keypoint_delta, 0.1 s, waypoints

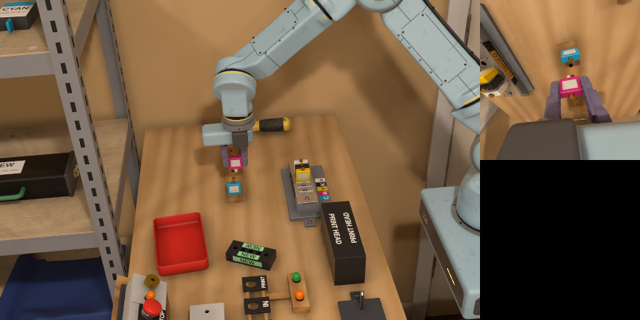R -49 808 1160, 1 100 0, -100 1 -5, 28. Base. Camera 1755, -4 57 82, 100 7 0

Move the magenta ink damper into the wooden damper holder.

R495522502470500500527500502 B500500500
